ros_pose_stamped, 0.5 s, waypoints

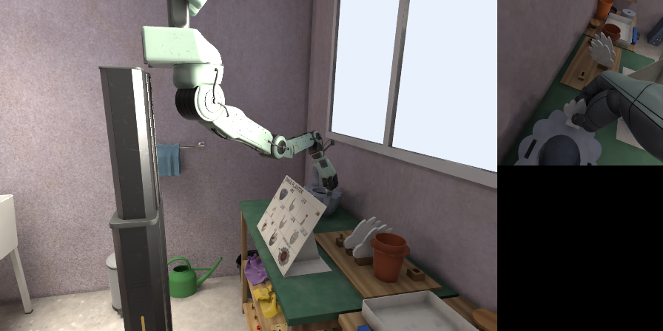R 744 368 200, 36 29 -89, -4 -94 -33, 4, tips 19 40 149, 30 63 149, 8 62 149, -13 52 68. Base. Camera 35 -866 637, 21 95 -24, 98 -22 0
pose: {position: {x: 0.7441, y: 0.3677, z: 0.1996}, orientation: {x: -0.970, y: 0.052, z: -0.177, w: 0.158}}
gripper: {position: 0.0040}
thumb: {thumb_x: 0.0191, thumb_y: 0.0396, thumb_z: 0.1485}
index: {index_x: 0.0304, index_y: 0.0632, index_z: 0.1494}
middle: {middle_x: 0.0078, middle_y: 0.0621, middle_z: 0.1494}
ring: {ring_x: -0.0134, ring_y: 0.0522, ring_z: 0.0675}
base: {forward: 0.0000, left: 0.0000, turn_left: 0.000}

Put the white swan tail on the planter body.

pose: {position: {x: 0.7446, y: 0.3666, z: 0.1869}, orientation: {x: -0.970, y: 0.052, z: -0.176, w: 0.162}}
gripper: {position: 0.0000}
thumb: {thumb_x: 0.0216, thumb_y: 0.0583, thumb_z: 0.1429}
index: {index_x: 0.0287, index_y: 0.0549, index_z: 0.1459}
middle: {middle_x: 0.0071, middle_y: 0.0536, middle_z: 0.1452}
ring: {ring_x: -0.0134, ring_y: 0.0523, ring_z: 0.0676}
